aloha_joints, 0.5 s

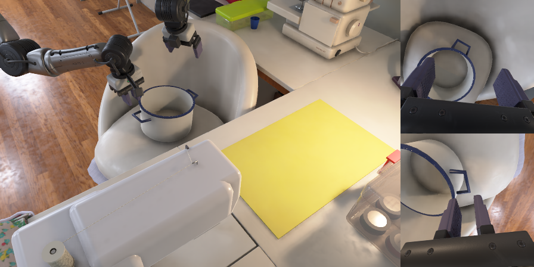R joints 37 -10 -45 72 23 -102 39, 501 96 771, -2 7 -100, 16 -98 -8, 23. L joints 58 52 -74 107 63 -106 -8, 459 331 849, -13 33 -94, 87 49 5, 94. Torso joints 391. Base. Camera 1262 -149 1397, -58 39 -72, 56 83 0
[1.013, 0.913, -1.284, 1.860, 1.102, -1.852, -0.146, 1.00, 0.646, -0.175, -0.780, 1.249, 0.407, -1.780, 0.676, 0.25, 0.391, 0.000, 0.000, 0.000]

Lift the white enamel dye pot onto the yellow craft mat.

[0.923, 0.823, -1.426, 1.717, 0.908, -1.711, -0.372, 1.00, 0.626, -0.181, -0.796, 1.191, 0.393, -1.712, 0.658, 0.25, 0.391, 0.000, 0.000, 0.000]
